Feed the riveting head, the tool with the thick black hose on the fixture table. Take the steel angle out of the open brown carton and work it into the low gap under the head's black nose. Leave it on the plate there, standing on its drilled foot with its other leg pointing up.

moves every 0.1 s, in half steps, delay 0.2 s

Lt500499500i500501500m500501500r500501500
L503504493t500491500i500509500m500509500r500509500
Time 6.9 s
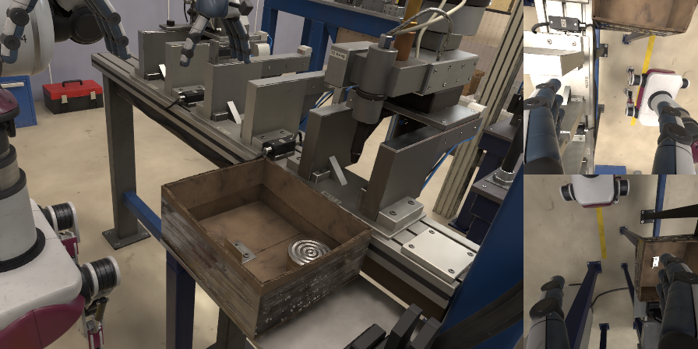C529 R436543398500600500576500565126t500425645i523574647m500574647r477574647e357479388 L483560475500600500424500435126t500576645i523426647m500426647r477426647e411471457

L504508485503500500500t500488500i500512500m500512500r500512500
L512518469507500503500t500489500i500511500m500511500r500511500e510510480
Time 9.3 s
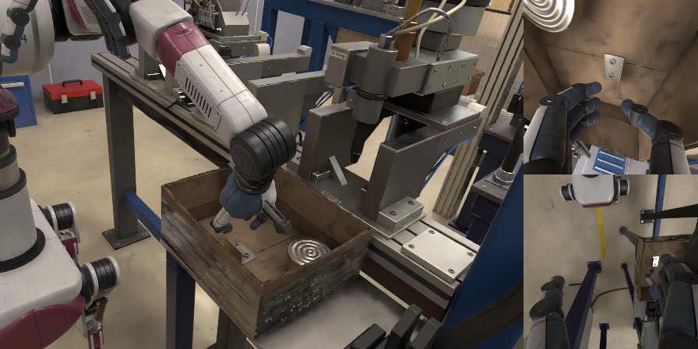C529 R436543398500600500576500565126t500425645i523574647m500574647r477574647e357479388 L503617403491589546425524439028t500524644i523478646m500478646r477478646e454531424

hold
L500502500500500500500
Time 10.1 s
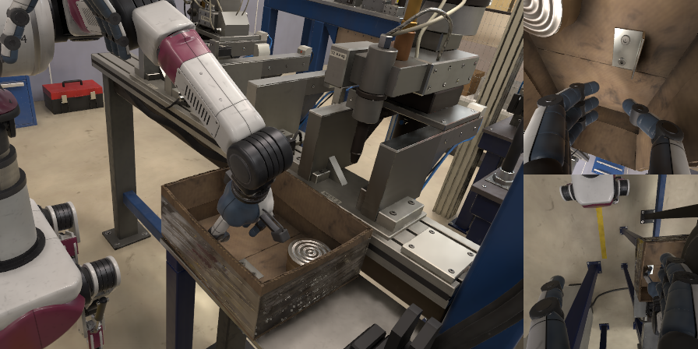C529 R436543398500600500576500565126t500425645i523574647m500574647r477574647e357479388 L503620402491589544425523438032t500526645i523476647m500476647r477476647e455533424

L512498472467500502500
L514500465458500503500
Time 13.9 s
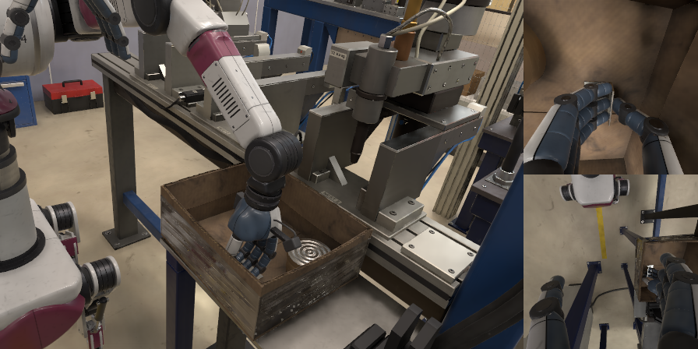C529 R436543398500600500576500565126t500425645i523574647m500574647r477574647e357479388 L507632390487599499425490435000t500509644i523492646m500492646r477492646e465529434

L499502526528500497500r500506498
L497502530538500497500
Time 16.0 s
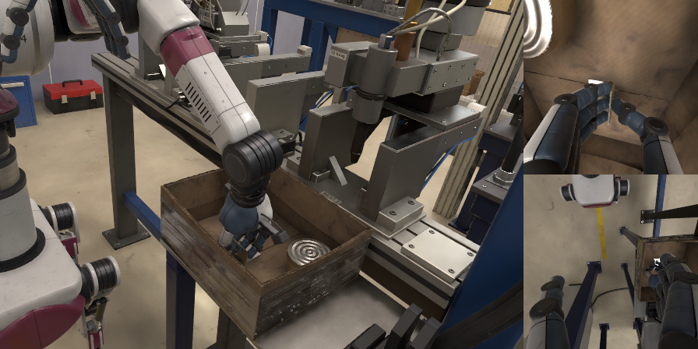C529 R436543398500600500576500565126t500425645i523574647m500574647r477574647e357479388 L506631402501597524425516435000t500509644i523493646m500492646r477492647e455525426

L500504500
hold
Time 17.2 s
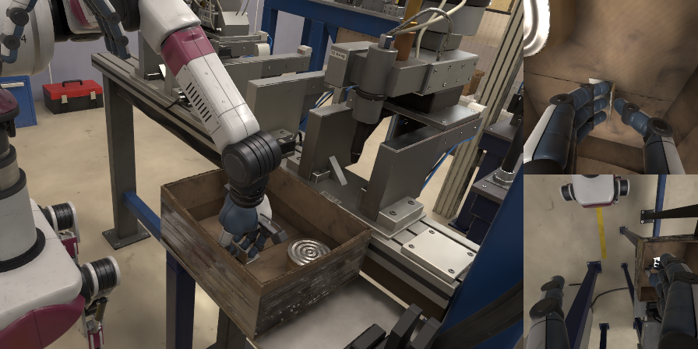C529 R436543398500600500576500565126t500425645i523574647m500574647r477574647e357479388 L506632403499596526426517435010t500514644i523486646m500486646r477487646e456526426

L502502496526494508500
L500504497516496505500r500499500
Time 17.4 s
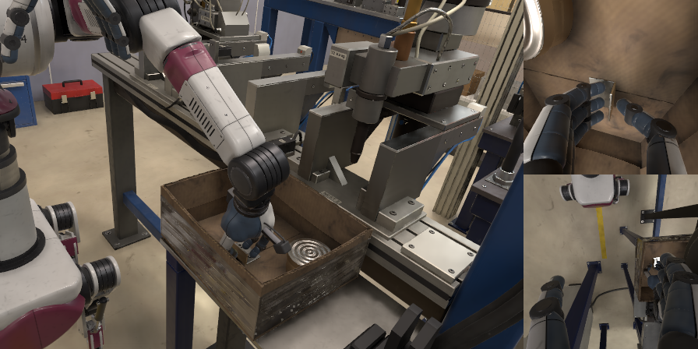C529 R436543398500600500576500565126t500425645i523574647m500574647r477574647e357479388 L506632402494593536426521436017t500518644i523483646m500483646r477484646e457534425

hold
hold
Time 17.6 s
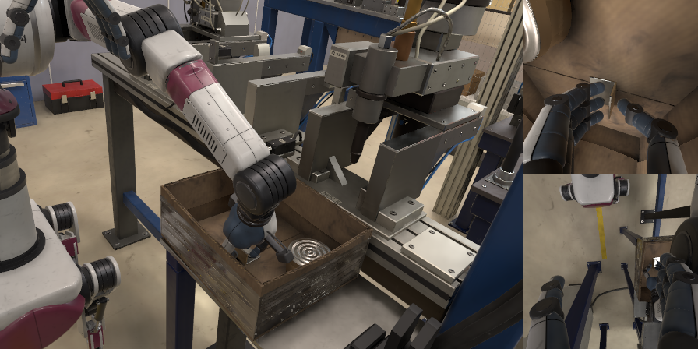C529 R436543398500600500576500565126t500425645i523574647m500574647r477574647e357479388 L506632402491589544427524436018t500518644i523483646m500483646r477483646e458544425

hold
Lt500497500i500504500m500504500r500504500
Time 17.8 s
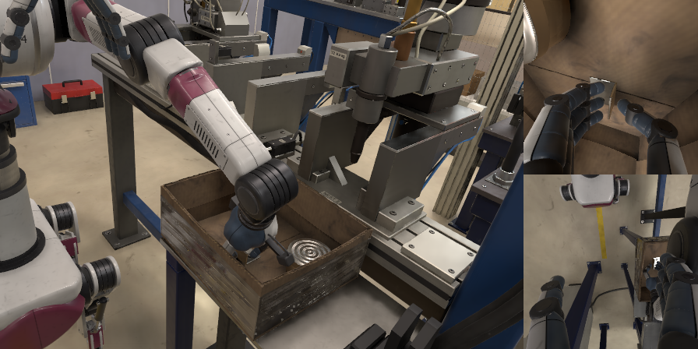C529 R436543398500600500576500565126t500425645i523574647m500574647r477574647e357479388 L506632402490589545427525436018t500518644i523483646m500483646r477483646e459547425

hold
Li500505500m500504500r500504500
Lt500497501i500505500m500505500r500504500
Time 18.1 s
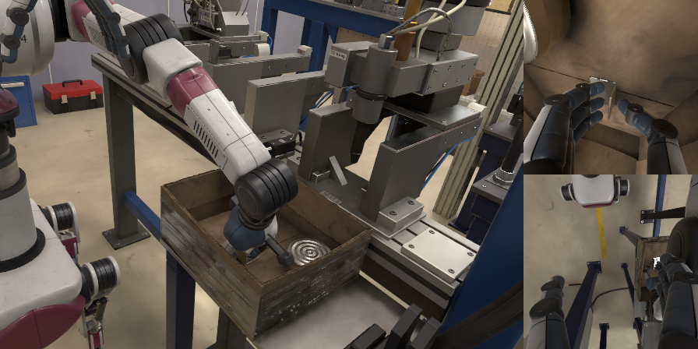C529 R436543398500600500576500565126t500425645i523574647m500574647r477574647e357479388 L506632402490589545427525436017t500518644i523483646m500483646r477483646e459547425

Lt500497501i500505500r500504500
Lt500496500i500505500m500505500r500504500
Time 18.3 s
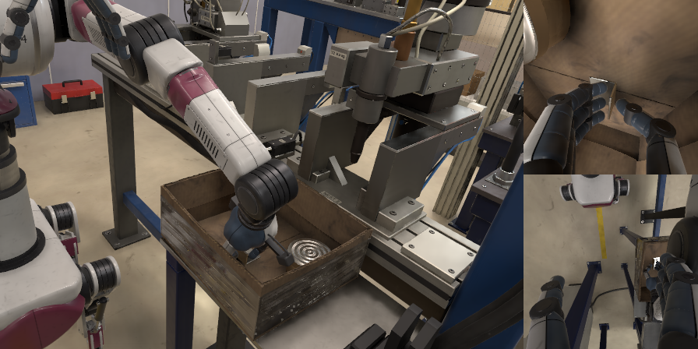C529 R436543398500600500576500565126t500425645i523574647m500574647r477574647e357479388 L506632402490589545427525436012t500516644i523486646m500486646r477486646e459547425

Lt500495500i500505500m500505500r500505500
Lt500495500i500505500m500505500r500505500
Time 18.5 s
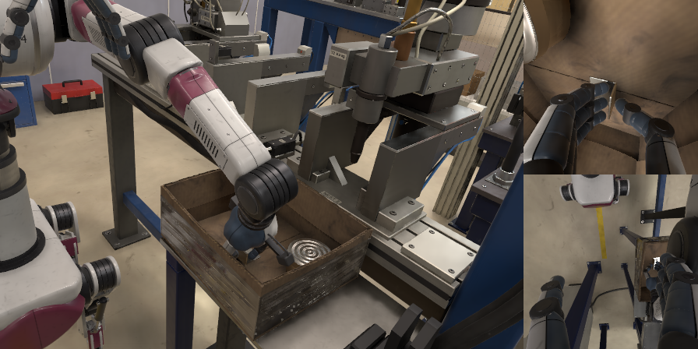C529 R436543398500600500576500565126t500425645i523574647m500574647r477574647e357479388 L506632402490589545427525436009t500515645i523489647m500489646r477488646e459547425

Lt500495500i500504500m500505500r500505500
Lt500499500i500501500m500501500r500501500
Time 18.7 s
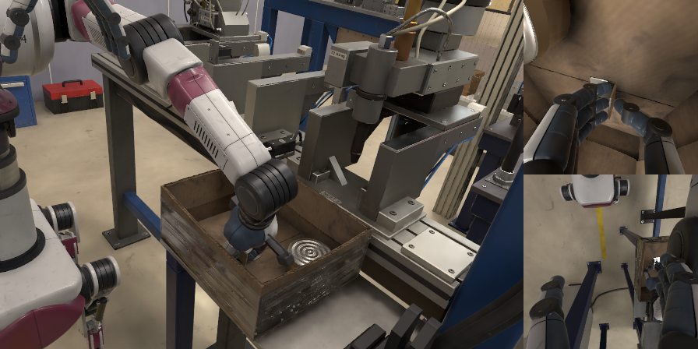C529 R436543398500600500576500565126t500425645i523574647m500574647r477574647e357479388 L506632402490589545427525436004t500513645i523492647m500491647r477490646e459547425

Lt500496498i500501499m500502499r500502499
Lt500492496i500503498m500504498r500504498
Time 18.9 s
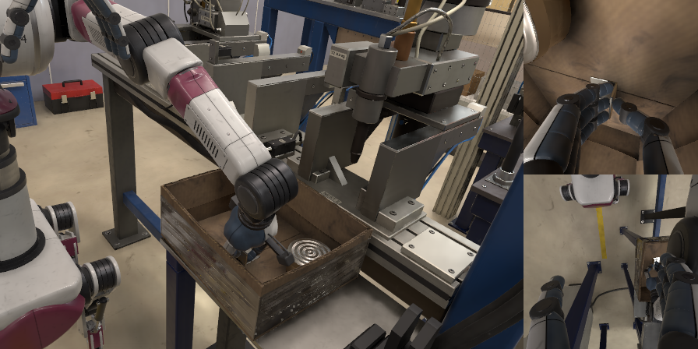C529 R436543398500600500576500565126t500425645i523574647m500574647r477574647e357479388 L506632402490589545427525436000t500511645i523494647m500493647r477492647e459547425

L500500500t500490495i500505498m500506497r500505497
L500494500
L500486500t500490496i500505498m500506497r500506498
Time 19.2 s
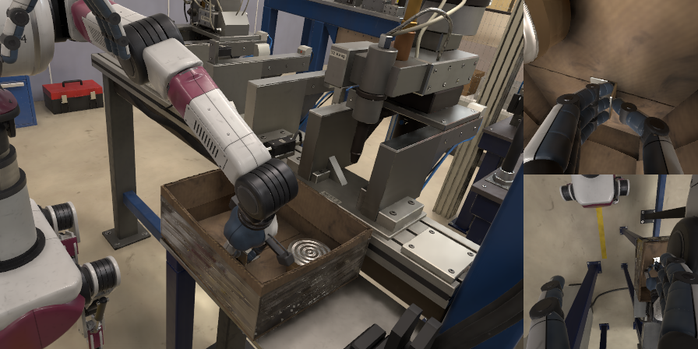C529 R436543398500600500576500565126t500425645i523574647m500574647r477574647e357479388 L506632402490589545427525436000t500510645i523494646m500493647r477492647e459547425

L501472502500504500500
L502456503501510502500
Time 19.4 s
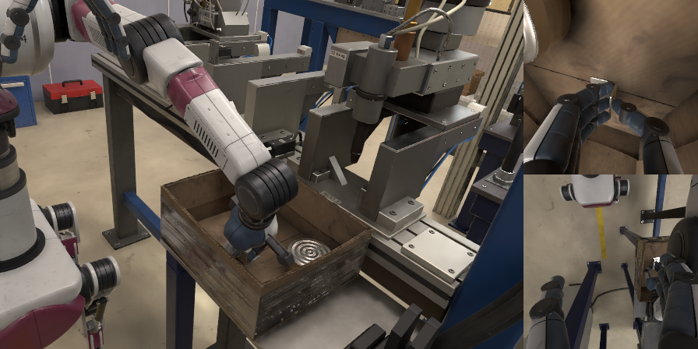C529 R436543398500600500576500565126t500425645i523574647m500574647r477574647e357479388 L506632402490589545427524436000t500510644i523495646m500493647r477493646e459547425

L507438503500520503500r500504498
L511426505500528503500
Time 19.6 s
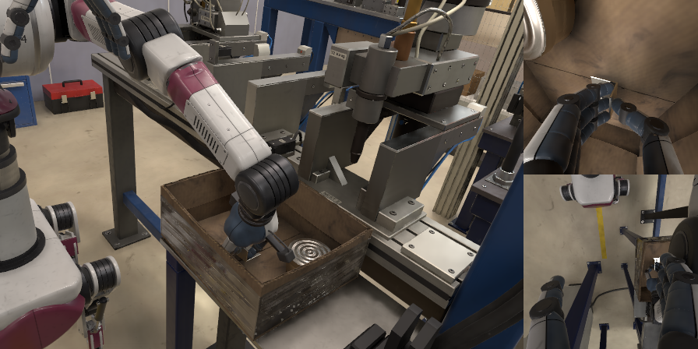C529 R436543398500600500576500565126t500425645i523574647m500574647r477574647e357479388 L506629402491589545426524437000t500510645i523495646m500493647r477493646e458544425

L517418507500538503500
L523418511501546504500
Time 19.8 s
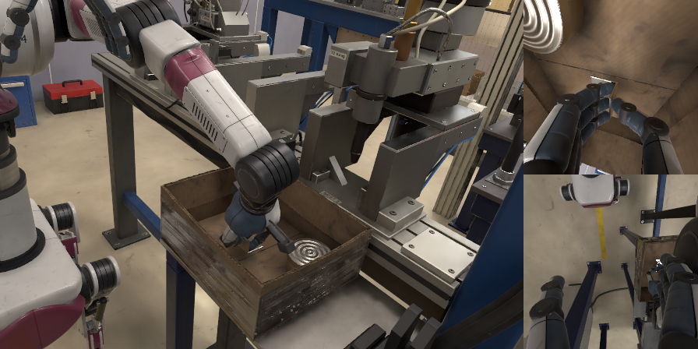C529 R436543398500600500576500565126t500425645i523574647m500574647r477574647e357479388 L507623403493589546422524442000t500510645i523495646m500493647r477494646e457538424

L529420513501552504500
L533424515501556504500
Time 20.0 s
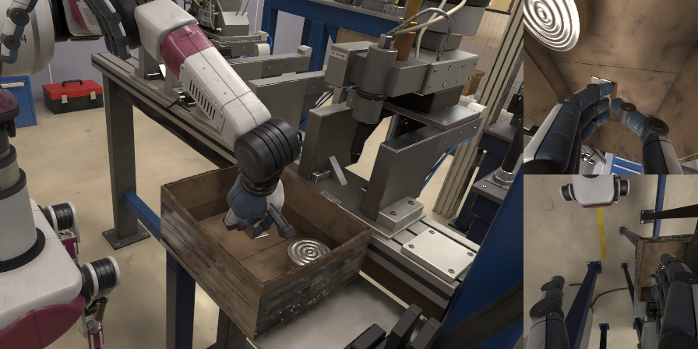C529 R436543398500600500576500565126t500425645i523574647m500574647r477574647e357479388 L509614403498589546415523453000t500510645i523495646m500493647r477493646e455530425

L537432517501556504500
L540444518501556504500
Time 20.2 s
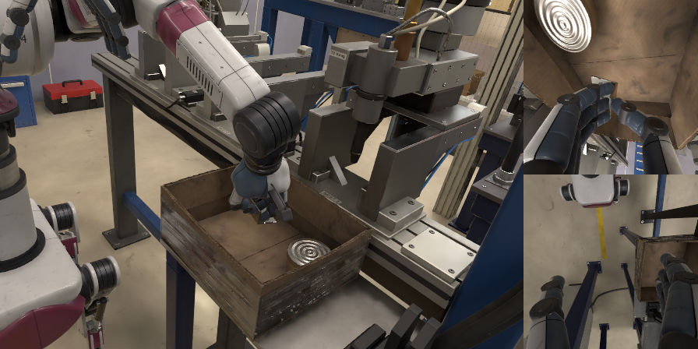C529 R436543398500600500576500565126t500425645i523574647m500574647r477574647e357479388 L512606405506589545407521471000t500510645i523495646m500493647r477493646e453523426

L544460520501556504500
L545476522501558504500
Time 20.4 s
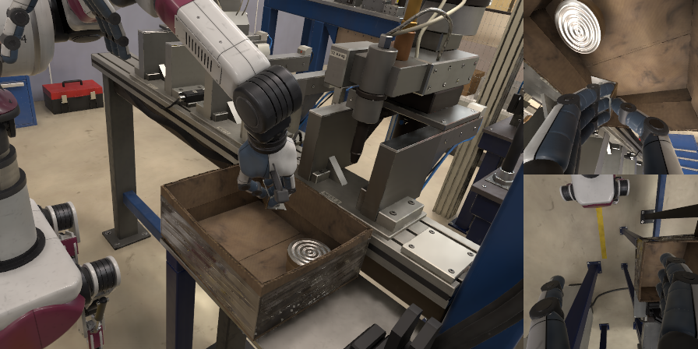C529 R436543398500600500576500565126t500425645i523574647m500574647r477574647e357479388 L516598407514589543402519491000t500510645i523495646m500493647r477493646e452516428

L548490522501558504500e514466537
L547498520500556503500e524472540
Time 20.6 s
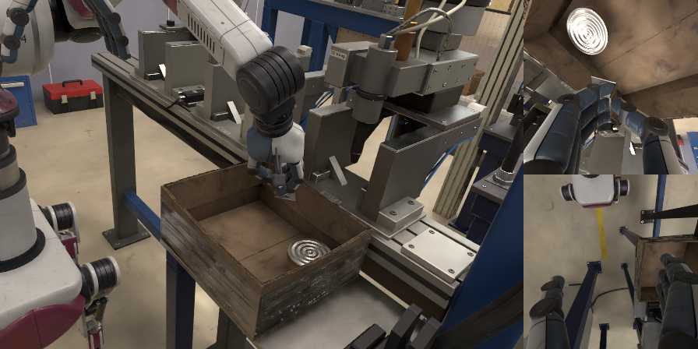C529 R436543398500600500576500565126t500425645i523574647m500574647r477574647e357479388 L521594409521589540402518512000t500510645i523495646m500493647r477493646e452510431

L544502520500550503500
L537502517500542503500
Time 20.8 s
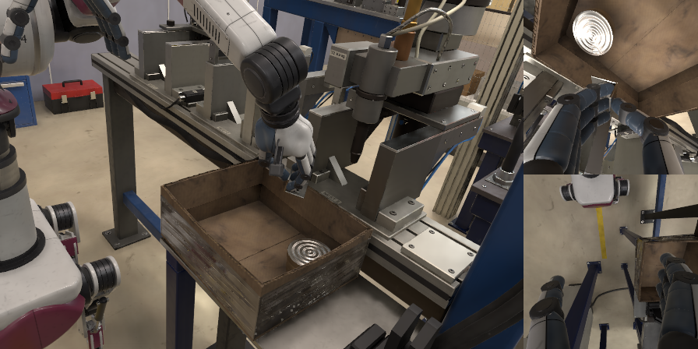C529 R436543398500600500576500565126t500425645i523574647m500574647r477574647e357479388 L526593411527590535407516533000t500510645i523495646m500493647r477493646e454507435

L525502511500530503500
L515500507500518500500
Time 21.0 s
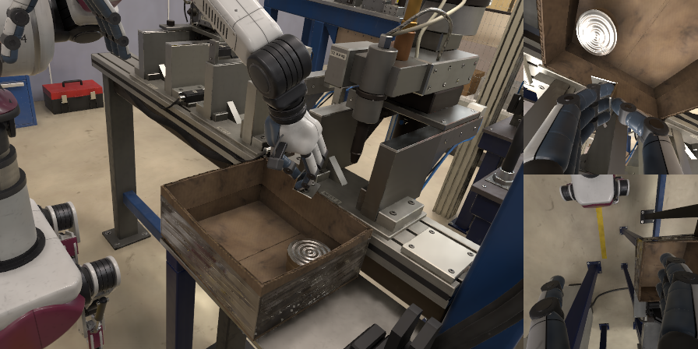C529 R436543398500600500576500565126t500425645i523574647m500574647r477574647e357479388 L531593413532590529415515550000t500510645i523495646m500493647r477493646e456504439

L505500504500508500500
hold
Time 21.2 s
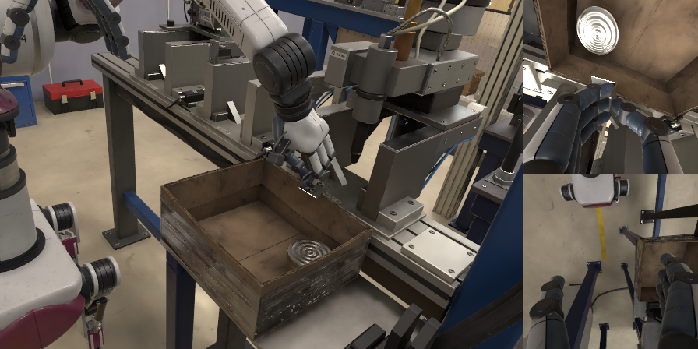C529 R436543398500600500576500565126t500425645i523574647m500574647r477574647e357479388 L534593414535591525421514560000t500510645i523495646m500493647r477493646e458503442

hold
L509502506t500490495m500507497r500504499
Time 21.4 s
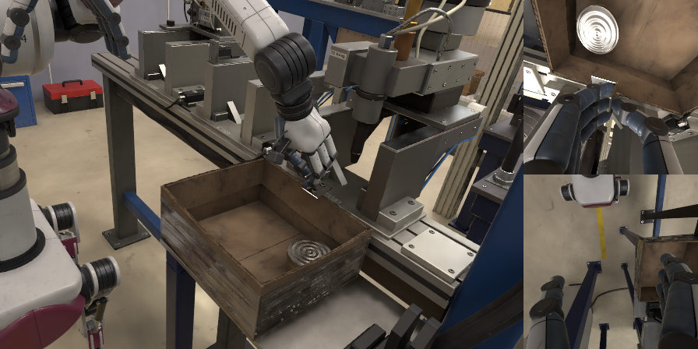C529 R436543398500600500576500565126t500425645i523574647m500574647r477574647e357479388 L535593415536590524423514563000t500510645i523495646m500493647r477493646e459503443

L517506513502498499500
L530514525502496499500
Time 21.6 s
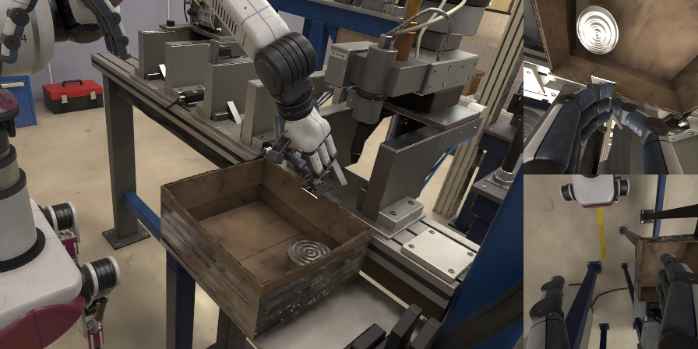C529 R436543398500600500576500565126t500425645i523574647m500574647r477574647e357479388 L535593415535591523423514563000t500510645i523495646m500493647r477493646e459503443

L539518531502496499500
L543520536
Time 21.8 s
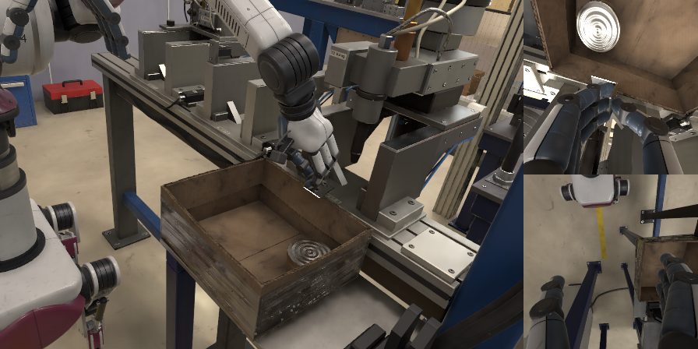C529 R436543398500600500576500565126t500425645i523574647m500574647r477574647e357479388 L537594416536590524423514562000t500509645i523495646m500493647r477493646e460504444

L539520533500496497500
L536520529
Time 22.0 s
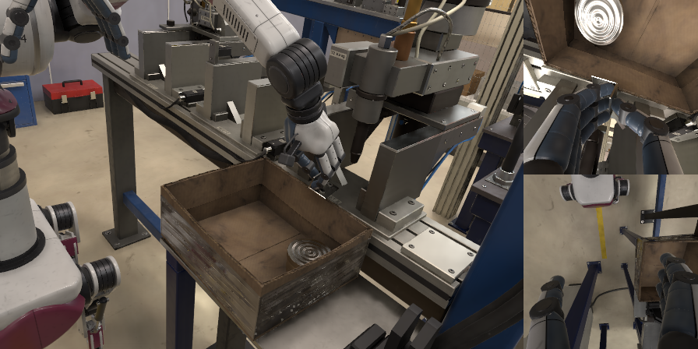C529 R436543398500600500576500565126t500425645i523574647m500574647r477574647e357479388 L541596419535590525422514561000t500509645i523495646m500493647r477493646e463506445

L529522523500500500500
L525520521
